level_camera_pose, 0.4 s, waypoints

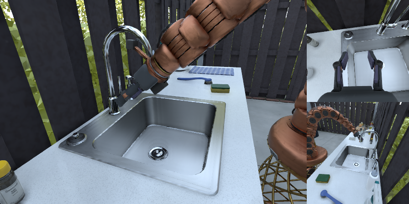R -85 186 458, -67 67 33, 47 3 88, 56. Camera 1261, -2 41 91, 100 5 0
R479547365433567533547503588056

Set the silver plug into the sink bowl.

R444567367433572518526500596041
